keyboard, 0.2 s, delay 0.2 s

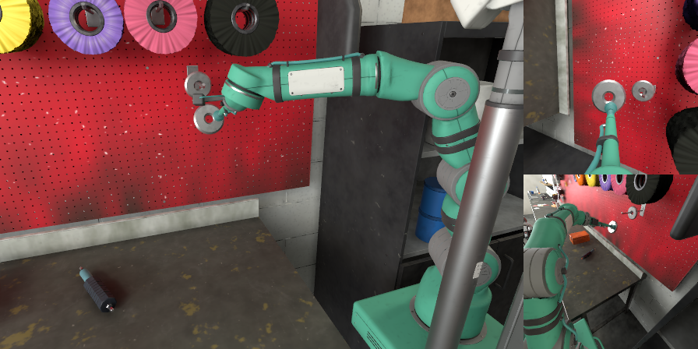R -128 208 977, -31 38 87, -31 -91 29, 0. Camera 703, 0 38 93, 100 0 0

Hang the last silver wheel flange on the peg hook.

> r7 w2 i1
